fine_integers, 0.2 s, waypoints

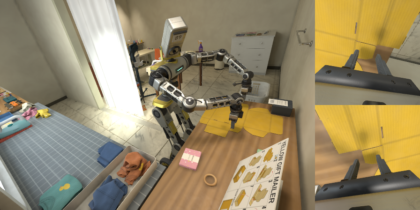R 547 -62 57, -1 7 -100, -5 100 7, 50. L 530 290 58, 0 -7 -100, -5 100 -7, 50. Base. Camera 710 -952 773, -59 62 -52, 78 61 -15
54688,-6225,5685,739,-31347,-1095,5001,52984,28959,5766,-735,31371,-1079,5001,0,0,0

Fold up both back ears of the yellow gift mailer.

54548,-5800,3085,740,-31348,-1097,5001,52842,29101,3165,-738,31366,-1074,5001,-1,-1,-3
